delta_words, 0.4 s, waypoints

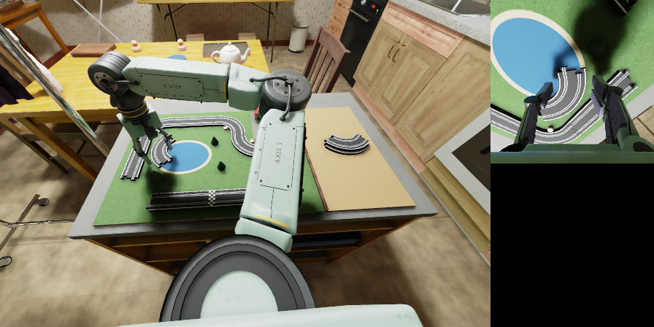R -278 438 391, 0 100 0, -75 0 -66, 66. Base. Head -4 52. Camera 1328, 0 79 61, 100 0 0

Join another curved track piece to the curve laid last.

R left 1 down 22 away 1 E500500
